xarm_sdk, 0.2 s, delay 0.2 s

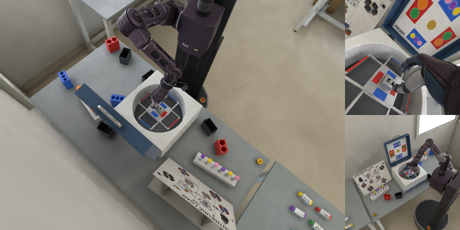R 459 -11 967, 1 -2 -100, 96 -29 2, 40, tips 13 13 105, 20 65 106, 5 66 105, -9 35 54, -18 32 49. Base. Camera 887 163 1932, -38 -9 -92, -43 90 10
arm.set_servo_cartesian([459.3, -10.7, 967.1, 179.0, 0.7, 73.1])
arm.set_gripper_position(419)
arm.move_thumb(13.2, 13.1, 104.7)
arm.move_index(20.4, 65.3, 105.8)
arm.move_middle(5.3, 65.7, 105.5)
arm.move_ring(-8.5, 34.6, 54.4)
arm.move_little(-18.0, 31.9, 48.9)
base.move(0.0, 0.0, 0.0)

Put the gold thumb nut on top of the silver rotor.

arm.set_servo_cartesian([458.7, -11.5, 967.6, 179.0, 0.7, 73.2])
arm.move_thumb(13.1, 13.3, 104.7)
arm.move_index(20.2, 65.7, 105.8)
arm.move_middle(5.3, 66.4, 105.4)
arm.move_ring(-8.5, 33.6, 55.4)
arm.move_little(-17.9, 32.9, 49.8)
base.move(2.0, 5.5, 0.9)
